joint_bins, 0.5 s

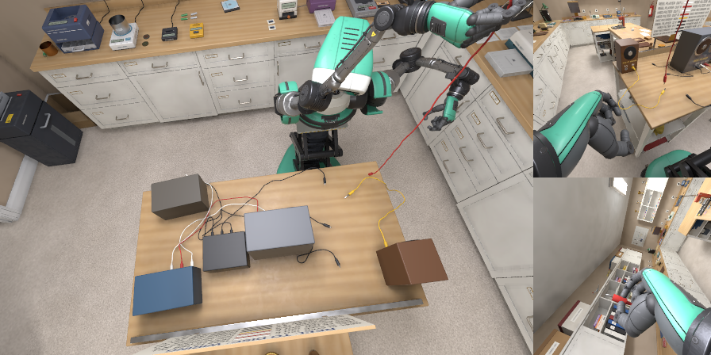R joints 147 -15 -19 37 35 -51 125, 441 137 849, 16 88 45, 98 -18 0, 1, tips 18 35 106, 18 57 108, 6 45 62, -10 43 56, -22 42 51. L joints 106 135 -63 127 138 -78 10, 268 374 228, -2 -55 -83, -100 2 1, 17, tips 17 -24 107, 17 -69 108, 6 -43 74, -10 -40 66, -22 -39 60. Torso joints 182. Base. Camera 857 -336 1110, -43 -1 -90, 10 99 -5

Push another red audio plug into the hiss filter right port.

126 131 71 134 180 153 145 0 129 136 121 130 121 121 128 128 128 128 128 128 128 128 128 154 147 130 137 80 124 180 45 128 128 128 128 128 128 128 128 128 128 128 128 128 128 128 127 128 128 128
